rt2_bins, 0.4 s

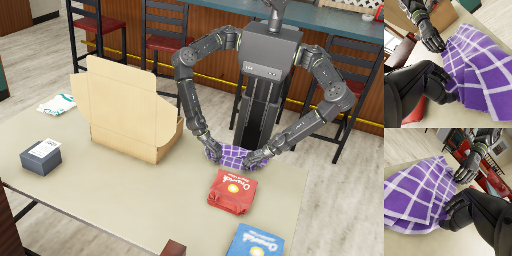R 480 -75 13, 0 4 -100, -2 100 4, 22, tips 12 20 104, 17 55 105, 3 53 105, -10 50 103, -24 54 92. L 457 102 13, 1 -4 -100, -35 94 -4, 24, tips 12 -18 104, 17 -54 105, 3 -55 105, -10 -53 102, -23 -57 92. Base. Camera 1671 240 1031, -77 -28 -58, -40 91 9

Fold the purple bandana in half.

0 128 131 128 128 128 128 229 129 132 128 128 124 128 128 123 128 128 123 128 128 123 128 129 125 128 128 128 128 222 129 125 128 128 133 128 128 133 128 128 134 128 128 133 128 128 128 128
